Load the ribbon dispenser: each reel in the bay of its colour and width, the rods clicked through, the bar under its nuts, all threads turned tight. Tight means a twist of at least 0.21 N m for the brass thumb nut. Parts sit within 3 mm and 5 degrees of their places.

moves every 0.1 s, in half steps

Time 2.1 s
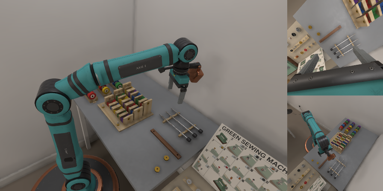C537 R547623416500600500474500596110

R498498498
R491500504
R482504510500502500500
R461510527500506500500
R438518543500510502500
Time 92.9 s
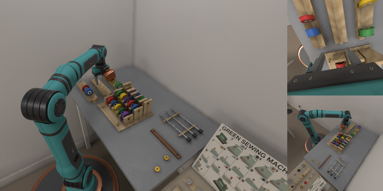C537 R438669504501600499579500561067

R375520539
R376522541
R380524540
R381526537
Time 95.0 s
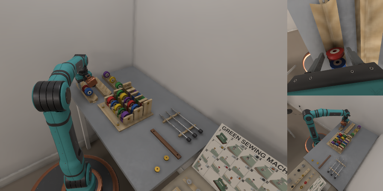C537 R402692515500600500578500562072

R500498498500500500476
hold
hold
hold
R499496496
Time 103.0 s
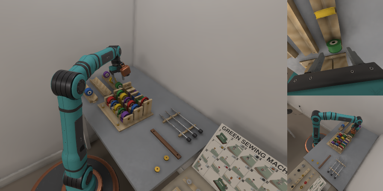C537 R464681530513598484579500562072

R498510498
R498524498
R497542497
R499554496500498500500
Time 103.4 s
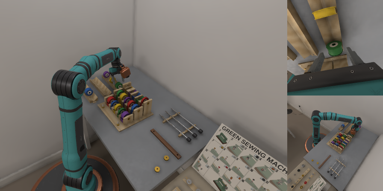C537 R463686530513598484579500562072

R499548496
R500534498
R500516498
hold
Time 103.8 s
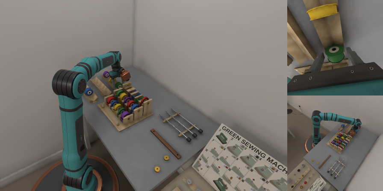C537 R464692530513598484578500562072

hold
R497498497500500500476
hold
hold
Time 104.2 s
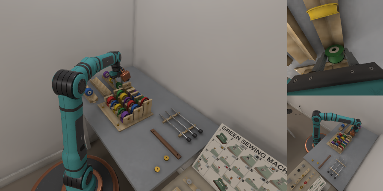C537 R463692530513598484578500562055

hold
R500496498
R500486498
R500472498500500500490
R501446496
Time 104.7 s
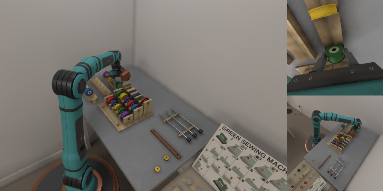C537 R464690530513598484578500562055

R504422491
R511400483
R519388473
R533390456
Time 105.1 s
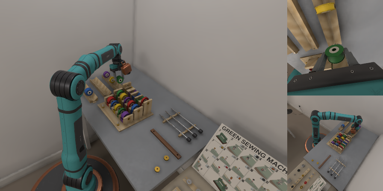C537 R466674528513598484578500562055

R545400438
R560422421
R570448410
R576468403500502498500
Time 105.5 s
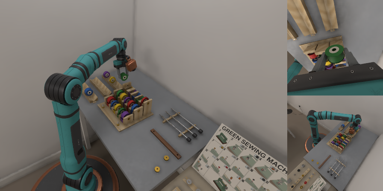C537 R476662515512598484578500562055

R580482400
R579488398
R581490395
R581494395
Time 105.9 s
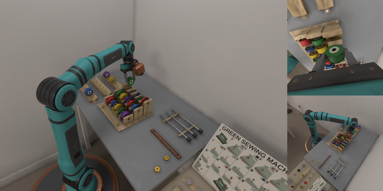C537 R490660498512598484579500562055

R581496395
R578506400
R573514405
R558528423
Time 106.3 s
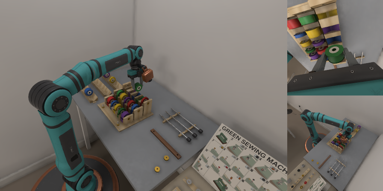C537 R503661482512598484579500562055

R543536445
R523536468
R511526483
R503514493
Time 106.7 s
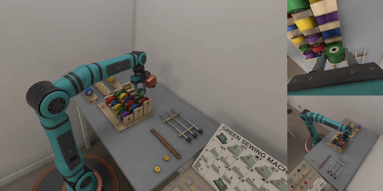C537 R507667477513598484579500562055

hold
hold
hold
hold
R500512498
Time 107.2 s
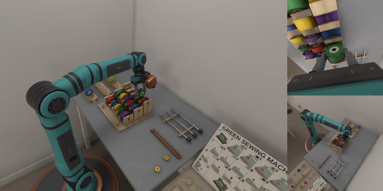C537 R507668477513598484579500562055

R499524496
R499536496
R497540497
R498534498
